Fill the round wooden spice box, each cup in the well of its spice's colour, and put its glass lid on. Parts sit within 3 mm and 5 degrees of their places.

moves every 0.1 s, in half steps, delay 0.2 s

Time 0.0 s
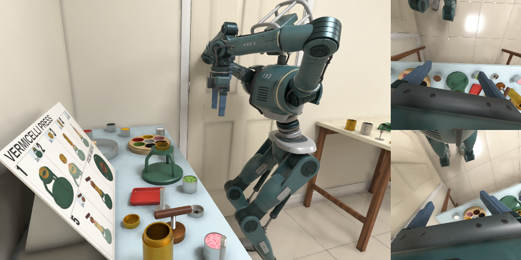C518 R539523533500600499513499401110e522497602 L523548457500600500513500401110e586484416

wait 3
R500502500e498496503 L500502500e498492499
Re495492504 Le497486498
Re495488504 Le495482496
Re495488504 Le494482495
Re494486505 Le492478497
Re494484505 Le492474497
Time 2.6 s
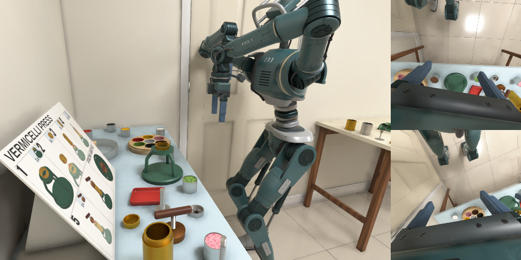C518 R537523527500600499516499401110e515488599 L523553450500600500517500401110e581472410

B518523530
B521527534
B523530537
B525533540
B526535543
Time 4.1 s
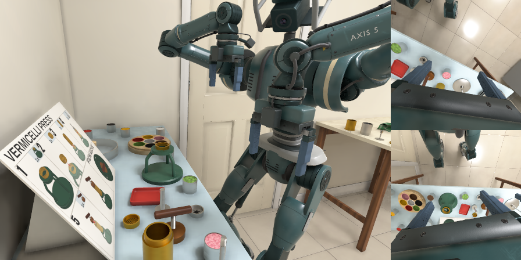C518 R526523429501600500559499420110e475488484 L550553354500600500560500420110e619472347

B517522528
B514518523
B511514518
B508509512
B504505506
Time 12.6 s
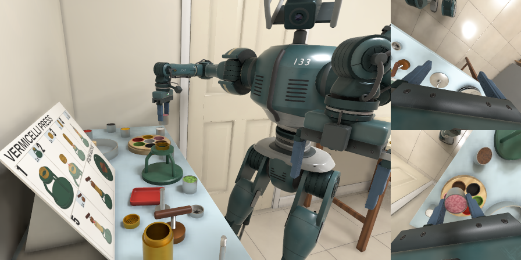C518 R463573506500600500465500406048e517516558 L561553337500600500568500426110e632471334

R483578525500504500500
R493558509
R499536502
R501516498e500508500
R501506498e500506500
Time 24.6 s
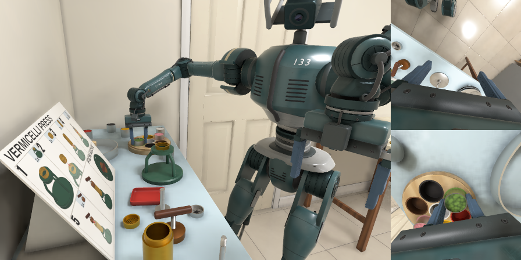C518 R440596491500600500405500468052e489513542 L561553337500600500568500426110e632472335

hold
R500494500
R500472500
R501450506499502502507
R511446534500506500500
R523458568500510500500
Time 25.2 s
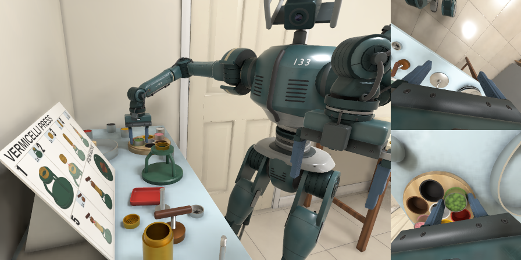C518 R440592491500600500405500468055e490513543 L561553337500600500568500426110e632472335

R532478593500514500500
R536492604500514500500e580492550
R536500607500514500500e581494542
R536502607500514500500e577492534
R536502607501514498500e572492528
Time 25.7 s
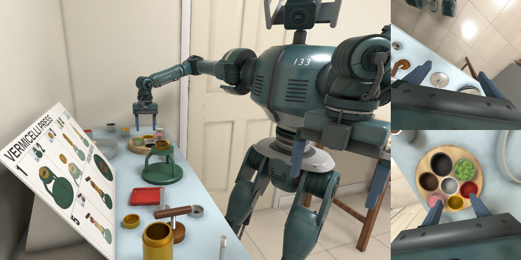C518 R448585515499600500402499480064e509510555 L561553337500600500568500426110e632472335

R533502604501514498500e567492521
R528506588500514500500e556496516
R523510568500514500500
R512512537
R505514514
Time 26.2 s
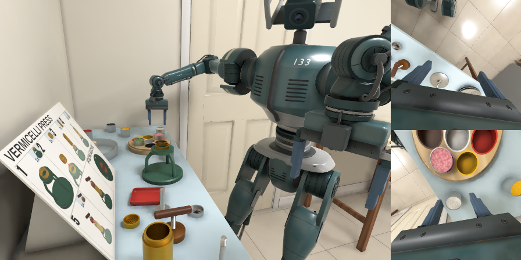C518 R456586539500600500400500492064e525509561 L561553337500600500568500426110e632472335

R500510500
hold
R500500500500502500500
hold
hold
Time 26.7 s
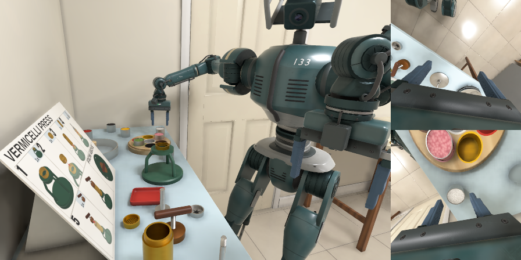C518 R456588541500600500400500494064e525508561 L561553337500600500568500426110e632472334

R499520502
R498540503500500500492
R498548503
R499540502e487512497
R500524500
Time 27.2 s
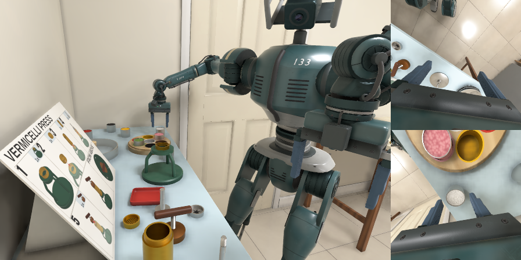C518 R456595542500600500400500494056e523509560 L561553337500600500568500426110e632472334

hold
hold
R500500500500500500460
R500500500500500500460
R500500500500500500460
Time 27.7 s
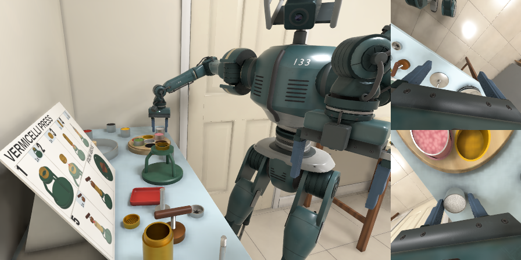C518 R456598542500600500400500494055e522510560 L561553337500600500568500426110e632472335

R500500500500500500460
R500496500500500500490
R500480500500500500490
R501460498500500500490
R499438489
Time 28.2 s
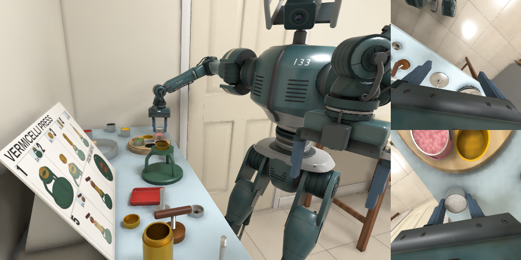C518 R456596542500600500400500494047e523510560 L561553337500600500568500426110e632472335

R497426475500502500500e513492503
R491432450501504498500e496498499
R487448429501506498500
R485468412500506500500
R485482408500504500500
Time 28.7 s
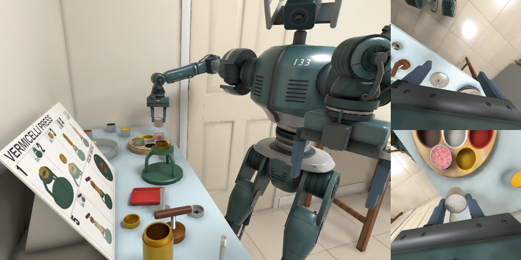C518 R454579530500600500400500498047e522508560 L561553337500600500568500426110e632472335

R485492405500504500500
R483498404500504500500
R485502412500506500500
R488508427
R493520457
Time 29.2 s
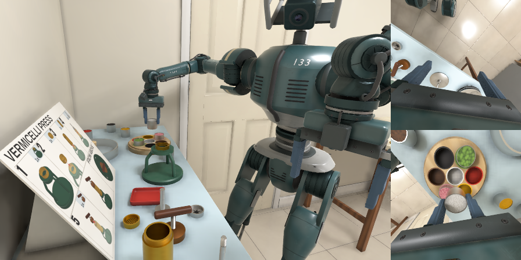C518 R450578507500600501400500501047e508509555 L561553337500600500568500426110e632472335

R497534485
R500542500e491506495
R500542500e494508498
R500530500499502502500
R499518502
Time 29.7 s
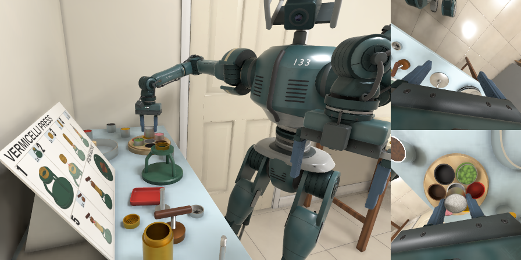C518 R450586502500600500400500502047e502510552 L561553337500600500568500426110e632472335

R500506503500500500500
hold
hold
R500506500
R500512500
R500516503
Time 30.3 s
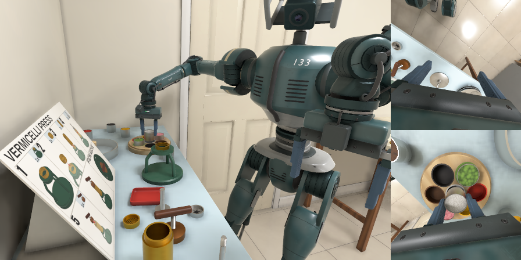C518 R450589502500600500400500503047e502510551 L561553337500600500568500426110e632473335

R502518501
R500520500
R500520500
R500518500
R500516500
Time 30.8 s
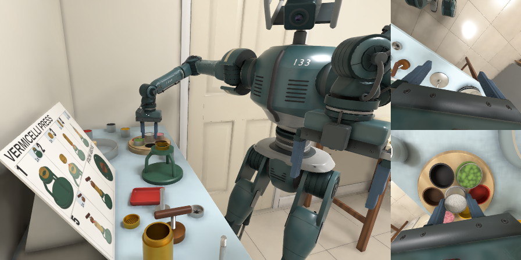C518 R450594502500600500400500502047e500510551 L561553337500600500568500426110e632473335

R500510500
hold
hold
R500506500500500500510
R500506500500500500508
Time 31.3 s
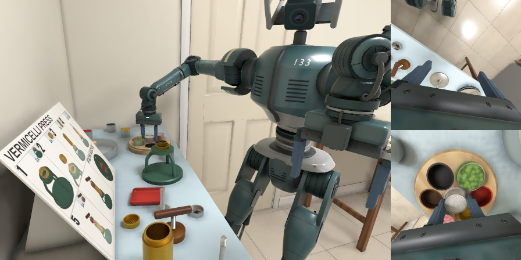C518 R450596502500600500400500502047e500510550 L561553337500600500568500426110e632472335

hold
hold
R500496500
R500476500
R500454500500500500509
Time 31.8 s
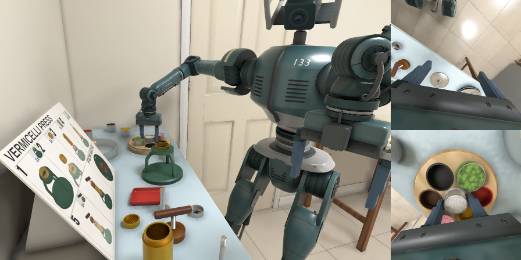C518 R450596502500600500400500502055e500510550 L561553337500600500568500426110e632473335

R500440500
R495442504
R468460525500494500500
R439480549501488498500
R423494564500486497500e480510490
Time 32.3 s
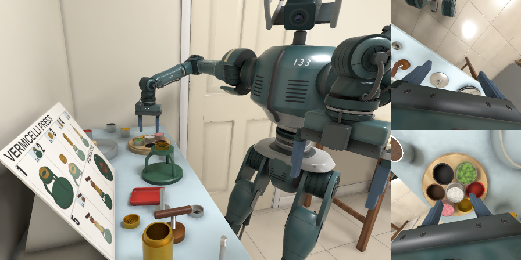C518 R447584504499600500400499501064e503509552 L561553337500600500568500426110e632473335

R419500569500486500500
R418500570500486500500
R416500569500486500500
R415502571500486500500
R417506568500486503500
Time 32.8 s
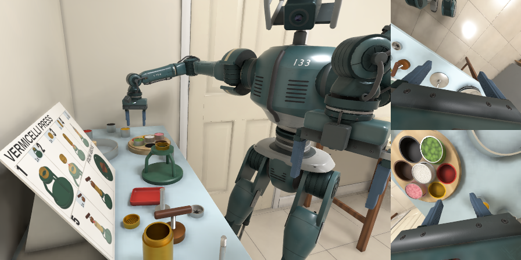C518 R424583524501600499401501487064e495511547 L561553337500600500568500426110e632473335

R434518555500484503500
R453528537502486501500
R474526520502492501500
R491518508
R500510503
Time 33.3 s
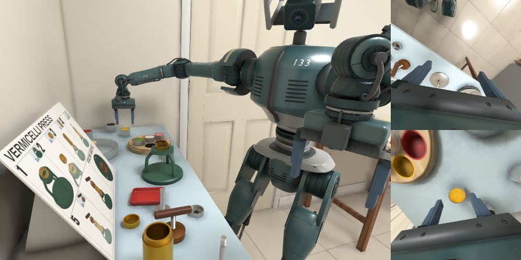C518 R411587534501600500403500477064e484514538 L561553337500600500568500426110e632473335

hold
hold
hold
R500520500
R503540500500500500492
R501548498
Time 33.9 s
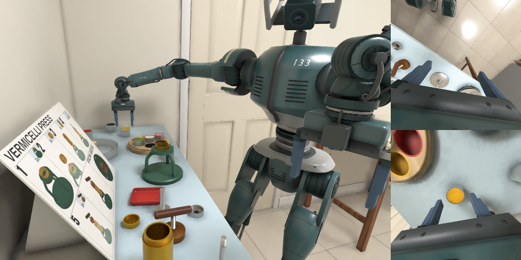C518 R412590535500600500403500477064e484515537 L561553337500600500568500426110e632473335

R500540500
R500524500
hold
hold
R500500500500500500460
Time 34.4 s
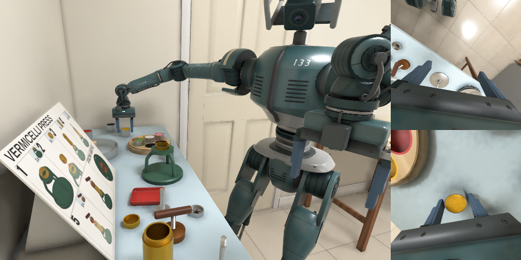C518 R412598534500600500403500477056e482516535 L561553337500600500568500426110e632473335

R500500500500500500460
R500500500500500500460
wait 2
R500500500500500500460
R500496500500500500490
R500480500500500500490
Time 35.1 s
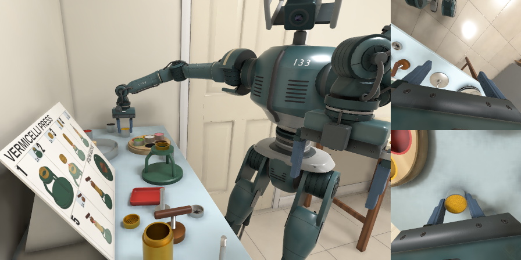C518 R412598534500600500403500477048e482516535 L561553337500600500568500426110e632473335

R500460500500498500490
R512440494500490500500
R525430487500480500500
R547440476500476500500
R565458465500476500500
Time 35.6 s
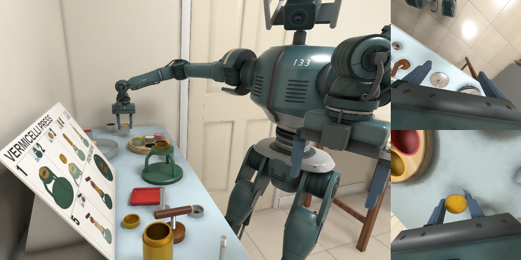C518 R413589534500600500404500472047e487513540 L561553337500600500568500426110e632473335

R576478458500476500500e559492545 Le501500498
R580490456498476499500e555498540
R582498452498476499500e551496532
R581504457500478497500e545494527
R571514461500476497500
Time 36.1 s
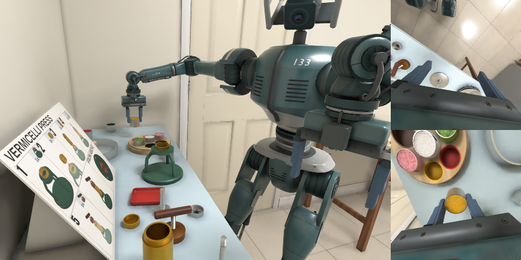C518 R433581523499600500413499450047e502511552 L561553337500600500568500426110e632473334

R556526470498478499500
R532534482498486499500
R512534494
R501526498
R500516500
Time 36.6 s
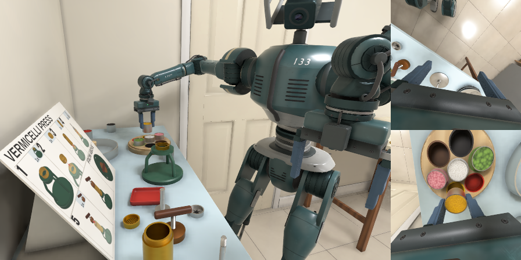C518 R445586516500600500422500438047e506510554 L561553337500600500568500426110e632472334

hold
R499502502
hold
R500500500
hold
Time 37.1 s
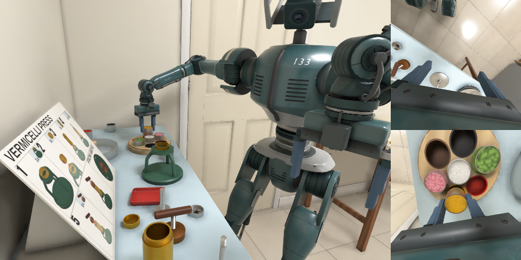C518 R445589516500600500422500438047e506510554 L561553337500600500568500426110e632472334

R500502497
R501506496
R500512497
R501516498
R500518500
R500518500
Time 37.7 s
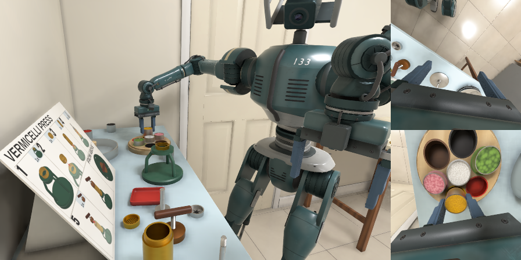C518 R445591516500600500422500438047e505510553 L561553337500600500568500426110e632472334

R500518500
R500516500
R500510500
hold
hold
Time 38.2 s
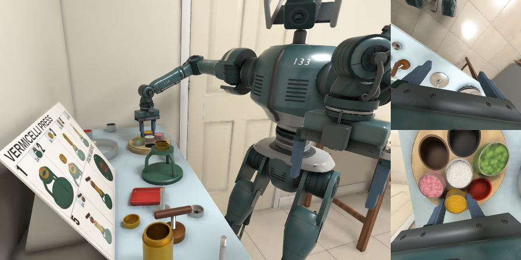C518 R445596516500600500422500438047e503510552 L561553337500600500568500426110e632472334

hold
R500500500500500500510
R500500500500500500508
hold
hold
R500486500
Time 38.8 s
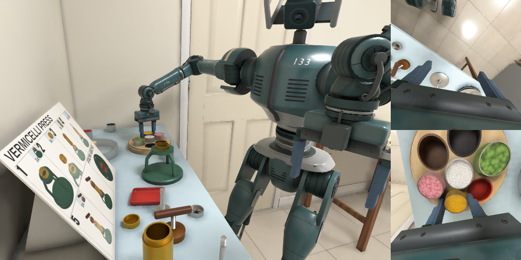C518 R445596516500600500422500438055e503510552 L561553337500600500568500426110e632472334

R500460500
R509446485502500501509e521500512
R528452461e514506508
R541470438
R548488426
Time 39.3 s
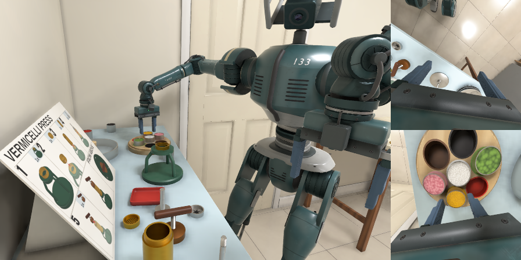C518 R446588513499600500422500438062e506510554 L561553337500600500568500426110e632473334

R552498419
R554500418
R555500416
R554500418
R554500418
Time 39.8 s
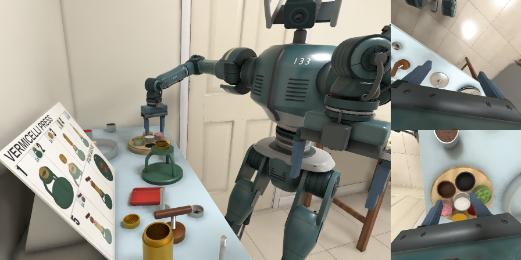C518 R461585491499600500422500438064e501510551 L561553337500600500568500426110e632472334

R554502418
R549504427
R539508439
R526512460
R512514481
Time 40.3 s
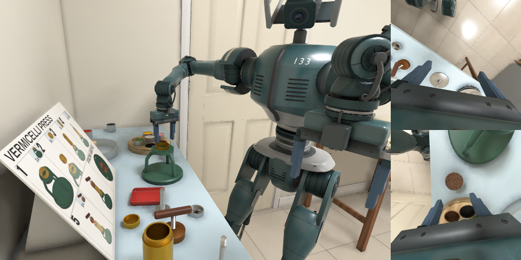C518 R473586473500600500422500438064e489512543 L561553337500600500568500426110e632472334

R502512497
hold
hold
hold
R500520497
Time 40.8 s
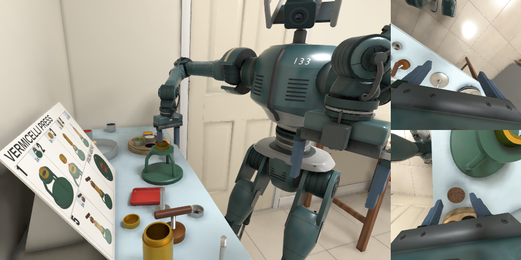C518 R476588469500600500422500438064e487513541 L561553337500600500568500426110e632472334

R501540496500500500492
R501548496
R500540500
R500524500
hold
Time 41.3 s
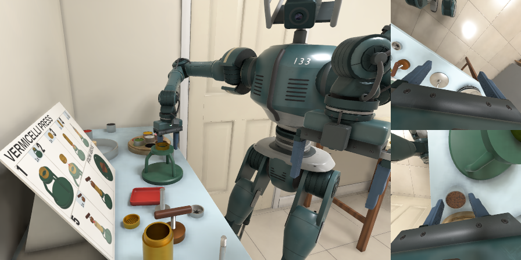C518 R476597468500600500422500438056e485514538 L561553337500600500568500426110e632472334

R500500500
R500500500500500500460
R500500500500500500460
R500500500500500500460
R500498500500500500490
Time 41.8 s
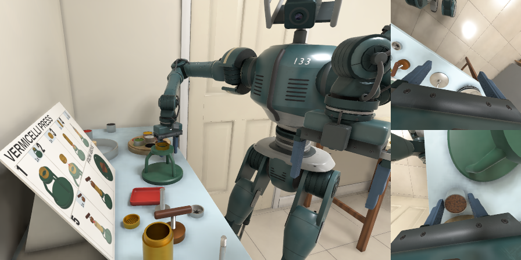C518 R476598468500600500422500438048e484515537 L561553337500600500568500426110e632472334

R500496500500500500490
R500480500500500500490
R498460503
R493438515
R487426533e542488540
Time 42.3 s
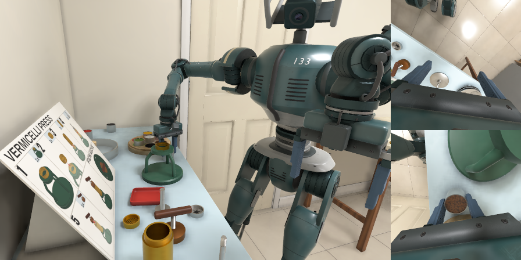C518 R476595468500600500422500438047e486514539 L561553337500600500568500426110e632472334

R478438561e561488555
R469460582e573492559
R464480596
R464496596
R467514585
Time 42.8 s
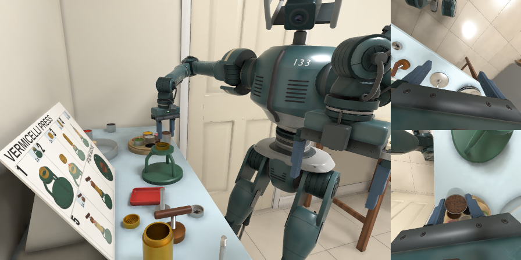C518 R469581485500600500422500438047e502511552 L561552337500600500568500426110e632473334

R473526568
R485532539
R495532514
R498526499e491510495
R498516499e497506500
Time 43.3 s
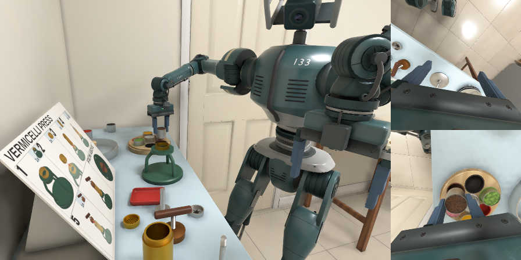C518 R464586500500600500422500438047e509508555 L561553337500600500568500426110e632473334

R500506500
hold
hold
hold
R502504497
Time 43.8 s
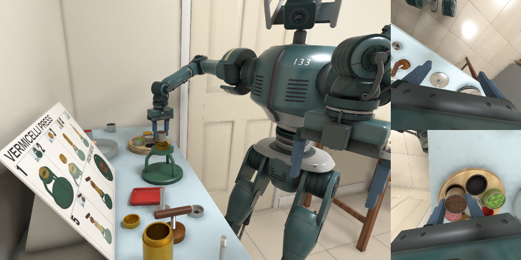C518 R463589499500600500422500438047e508509555 L561553337500600500568500426110e632473334

R504508495
R504514495
R501516498
R500518500
R500518500
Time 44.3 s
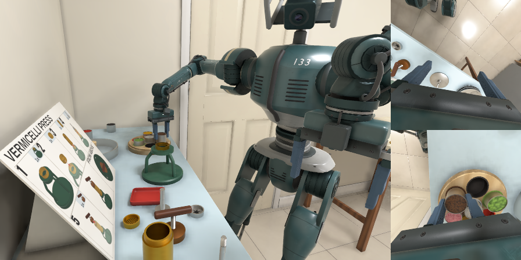C518 R464592499500600500422500438047e507509554 L561553337500600500568500426110e632473334

R500518500
R500518500
hold
R500504500
hold
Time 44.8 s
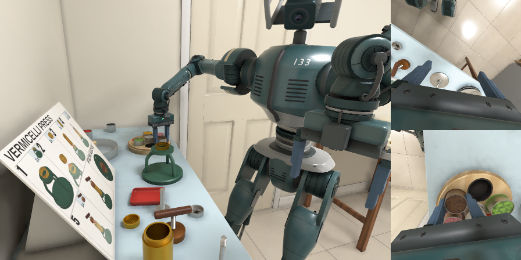C518 R464596499500600500422500438047e505509553 L561553337500600500568500426110e632473334

hold
R500502500500500500510
R500502500500500500508
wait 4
R500484500
R500458500
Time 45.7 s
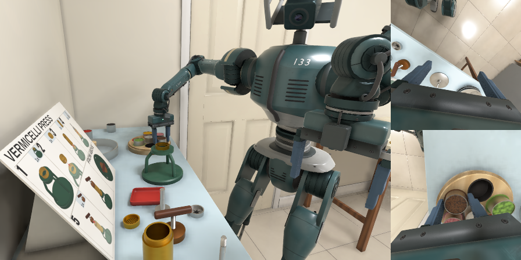C518 R464596499500600500422500438055e505509553 L561553337500600500568500426110e632473334

R491438505500504500509
R474428518500510500500e523504513
R451440533500514500500e512508504
R429462546498516499500e494508498
R416486556500516497500
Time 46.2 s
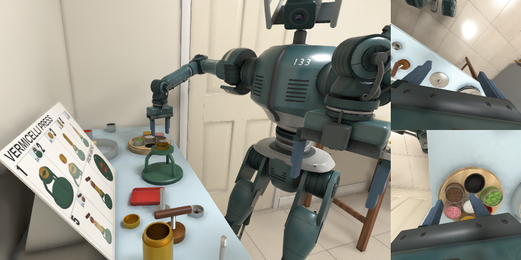C518 R460583501500600500419500442064e510509556 L561553337500600500568500426110e632472334

R409494559500516500500
R411500560502516501500
R410500557502516501500
R410502557500516500500
R409502559502516501500
